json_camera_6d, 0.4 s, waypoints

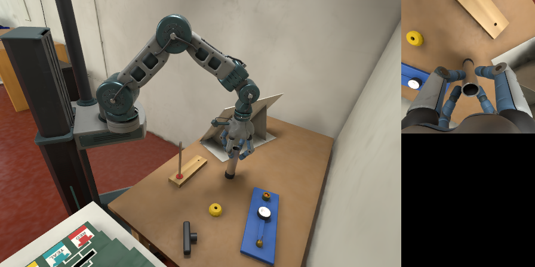R 136 76 826, -8 84 54, 64 -38 67, 35, tips 0 -20 158, 33 0 158, 0 33 158, -33 0 157. Base. Camera 1372, 8 -84 -54
{"arm": {"position": [0.136, 0.076, 0.826], "rotation": [-0.767, -0.397, 0.504, 0.637, -0.380, 0.670], "gripper": 0.035, "thumb": [0.000, -0.020, 0.158], "index": [0.033, 0.000, 0.158], "middle": [0.000, 0.033, 0.158], "ring": [-0.033, 0.000, 0.157]}, "base": [0.000, 0.000, 0.000]}

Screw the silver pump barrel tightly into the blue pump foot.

{"arm": {"position": [0.137, 0.076, 0.826], "rotation": [-0.767, -0.397, 0.504, 0.637, -0.380, 0.671], "gripper": 0.017, "thumb": [0.000, -0.014, 0.154], "index": [0.021, 0.000, 0.153], "middle": [0.000, 0.020, 0.153], "ring": [-0.021, 0.000, 0.153]}, "base": [0.000, 0.000, 0.000]}
